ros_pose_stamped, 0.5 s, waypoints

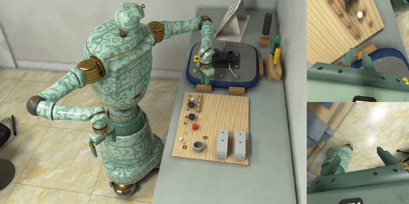R 359 -408 110, -1 0 -100, 0 -100 0, 110. L 415 301 92, 0 1 -100, -95 30 0, 28. Base. Camera 1353 -1008 1367, -55 52 -66, 72 69 -6
right_pose: {position: {x: 0.3586, y: -0.4076, z: 0.1095}, orientation: {x: 1.000, y: 0.001, z: -0.005, w: 0.000}}
right_gripper: {position: 0.1100}
left_pose: {position: {x: 0.4153, y: 0.3008, z: 0.0921}, orientation: {x: -0.593, y: 0.805, z: 0.004, w: 0.005}}
left_gripper: {position: 0.0281}
base: {forward: 0.0000, left: 0.0000, turn_left: 0.000}

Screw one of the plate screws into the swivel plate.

right_pose: {position: {x: 0.3585, y: -0.4075, z: 0.1096}, orientation: {x: 1.000, y: 0.001, z: -0.005, w: 0.000}}
left_pose: {position: {x: 0.4190, y: 0.2611, z: 0.0719}, orientation: {x: -0.593, y: 0.805, z: 0.001, w: 0.003}}
base: {forward: 0.0001, left: -0.0002, turn_left: 0.000}
